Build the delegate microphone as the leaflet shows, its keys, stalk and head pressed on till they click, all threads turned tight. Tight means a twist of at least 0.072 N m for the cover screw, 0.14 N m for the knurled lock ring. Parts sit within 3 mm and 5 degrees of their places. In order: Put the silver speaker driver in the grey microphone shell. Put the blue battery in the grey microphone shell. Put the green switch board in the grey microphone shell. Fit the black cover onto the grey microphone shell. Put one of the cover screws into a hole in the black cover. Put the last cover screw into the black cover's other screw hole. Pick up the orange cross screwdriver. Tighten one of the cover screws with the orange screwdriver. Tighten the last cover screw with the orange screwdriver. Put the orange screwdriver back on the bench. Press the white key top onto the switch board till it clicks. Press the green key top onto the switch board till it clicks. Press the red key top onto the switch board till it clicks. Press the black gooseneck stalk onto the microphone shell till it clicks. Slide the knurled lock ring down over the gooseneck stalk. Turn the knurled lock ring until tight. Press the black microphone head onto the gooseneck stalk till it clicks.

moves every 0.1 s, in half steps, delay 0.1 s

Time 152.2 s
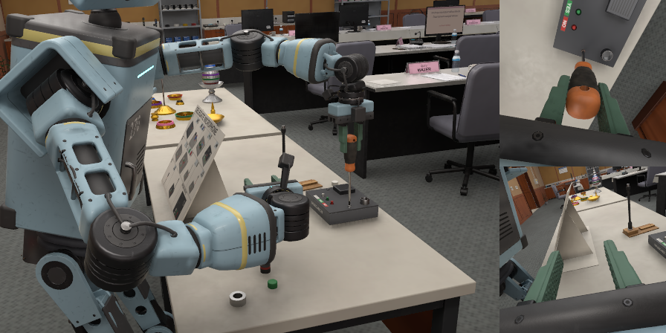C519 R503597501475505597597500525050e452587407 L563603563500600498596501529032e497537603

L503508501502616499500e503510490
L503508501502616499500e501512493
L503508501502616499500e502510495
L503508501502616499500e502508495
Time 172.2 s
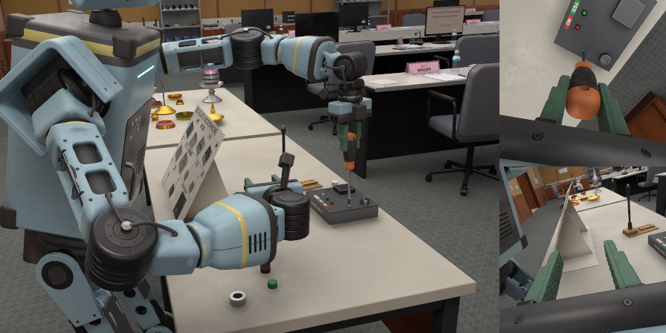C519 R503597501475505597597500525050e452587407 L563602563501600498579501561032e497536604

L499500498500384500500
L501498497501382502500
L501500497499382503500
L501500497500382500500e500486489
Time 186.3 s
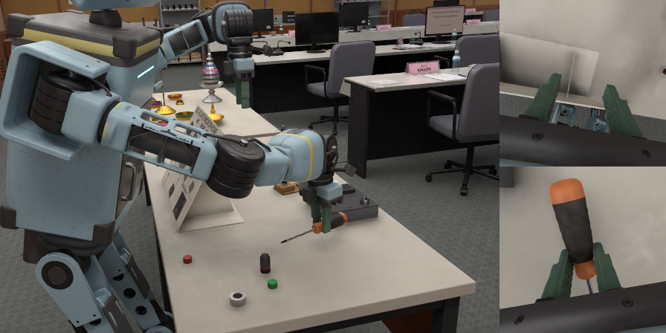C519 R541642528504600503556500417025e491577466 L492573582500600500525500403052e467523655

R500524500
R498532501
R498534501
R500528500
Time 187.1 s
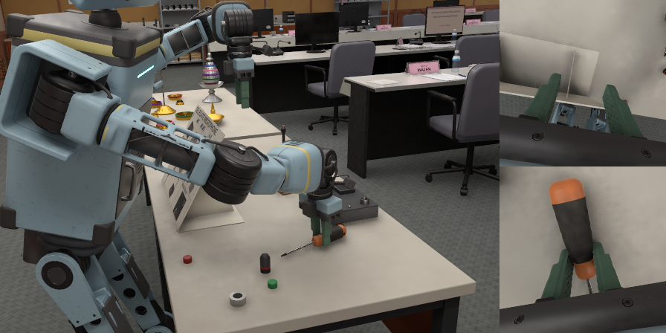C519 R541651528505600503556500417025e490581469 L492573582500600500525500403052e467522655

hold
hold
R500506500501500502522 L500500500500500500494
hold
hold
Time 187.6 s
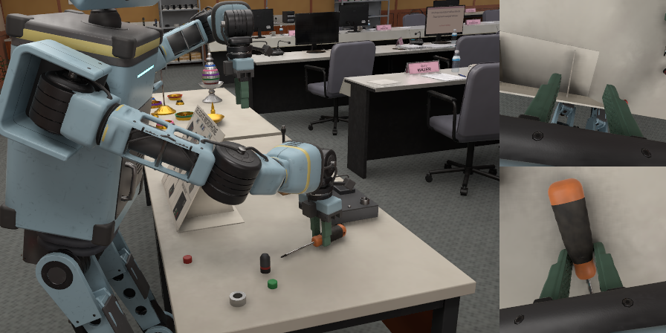C519 R541651528505600503556500417035e489581469 L492573582500600500525500403046e467523655

hold
R500492500 L509504505500492500500
R500480500 L524514512499482503500
R498466494 L546526522498466505500
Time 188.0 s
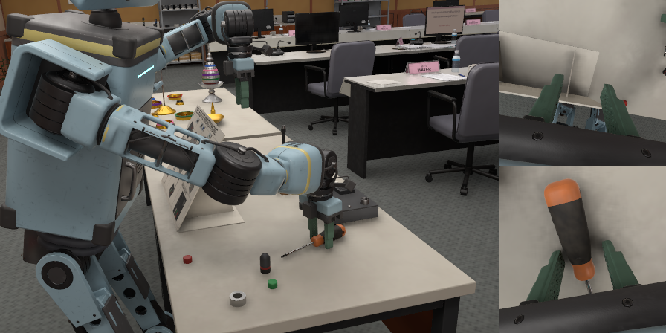C519 R541651528504600503556500417047e490581469 L492573582500600500527500404046e467523655

R491452484e510476466 L571540536497446508500
R479448463498500501500e506476441 L588548542495434509500
R463456435499500503500e497484413 L596552545493428509500
R450468413500500504500 L598554545490428508500
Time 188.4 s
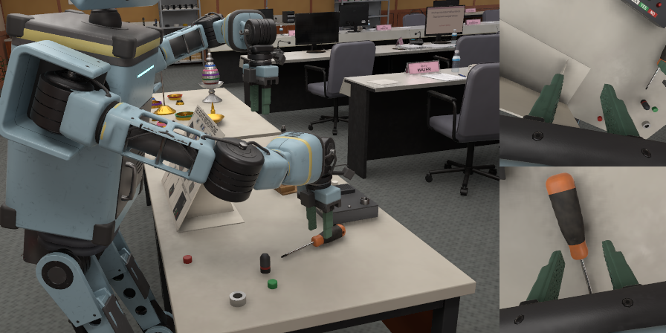C519 R539641525505600503556500417047e491577461 L506581589495600496559500420046e468528657

R445470401498500505500 L599554546490428506500
R442472398 L600554546489426505500e514524492
R440474399 L600554546488426503500e520522485
R442474398498500505500 L599554548490426502500
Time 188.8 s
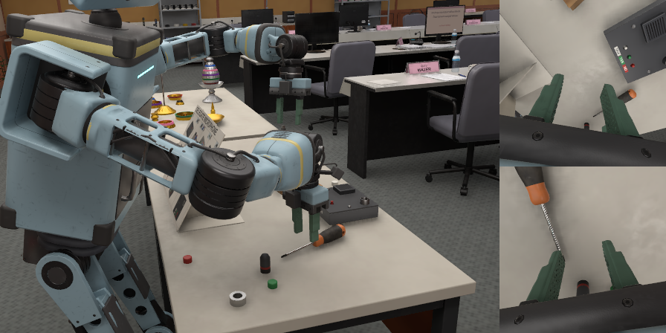C519 R527635505503600502556500417047e486575438 L527593599494599485592500462046e471534655

R444474404 L594556550489428500500
R453480420 L583564555488428498500
R469486446499500503500 L569572563488428496500
R484494472 L559578571487426494500
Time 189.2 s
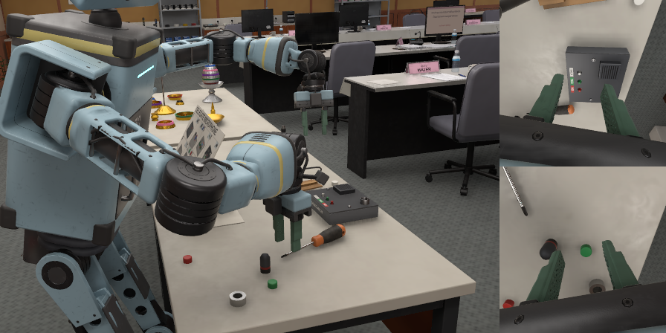C519 R516629485501600501556500417047e476571418 L547605609503597477599501515046e475541652

R494498491 L552580576488426492500
R499500498 L549580577490430491500
L547576574492432490500e501534497
L539564560494444491500e503526492
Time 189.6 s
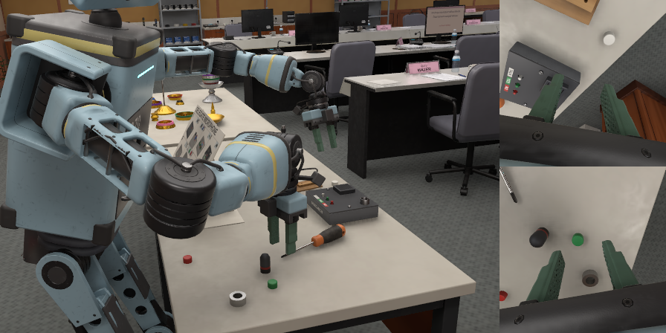C519 R514628481500600500556500417047e473571415 L558622625520595475578500563046e474550653

L527542541495462493500
L515522520497478497500
L505508507499490498500
hold
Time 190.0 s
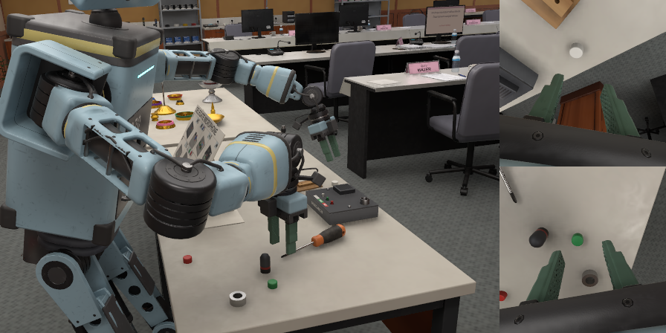C519 R514628481500600500556500417047e473571415 L564632635531593479555501584046e475554652

hold
hold
B499502499
B496506494
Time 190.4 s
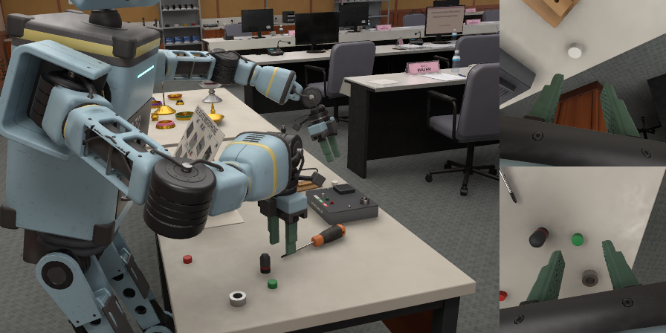C519 R514628481500600500556500417047e473571415 L564633635532593480554500584046e474554652

B492512488
B487519482
B483525477
B481530472
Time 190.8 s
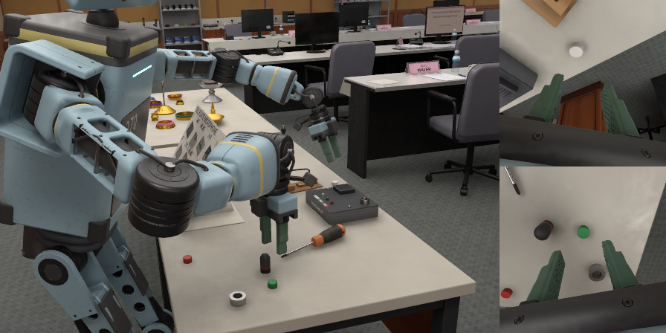C519 R508629483500600500553500415047e467571418 L564633634531593479557500582046e475554654

B479533469
B478535467
B477536466
B477535467
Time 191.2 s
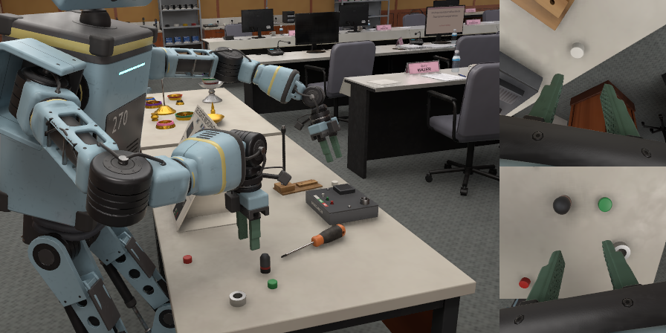C519 R494628488500600500544500410047e448571427 L564633634529593476565500576046e477554662

B479533469
B481529472
B484525476
B488519482
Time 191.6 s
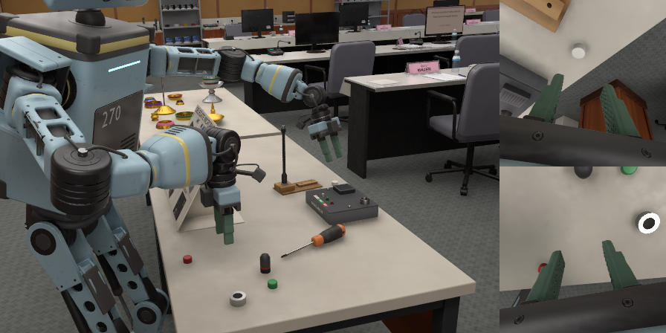C519 R481628495500600500536500407047e429571438 L564633634526593473571500570046e480554669

B492513488
B496506494
hold
hold
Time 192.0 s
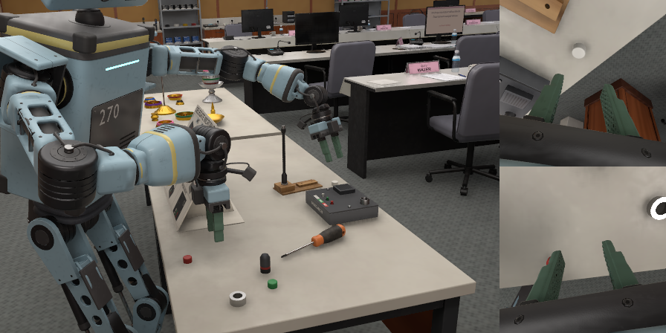C519 R477628498500600500533500406047e421571444 L564633634525593472574500568046e482554672

hold
hold
hold
hold
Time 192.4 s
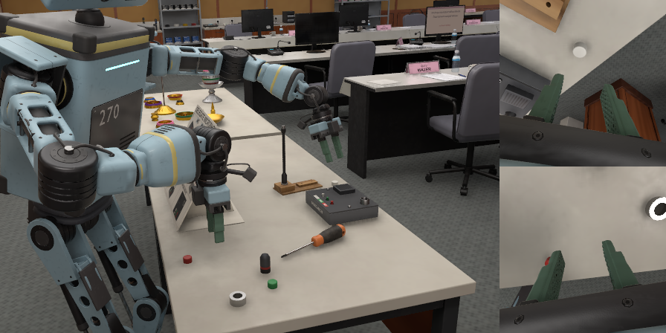C519 R477628497500600500533500406047e421571444 L564633633525593473573500568046e482554672

hold
L498516496
L498534494
L498556490
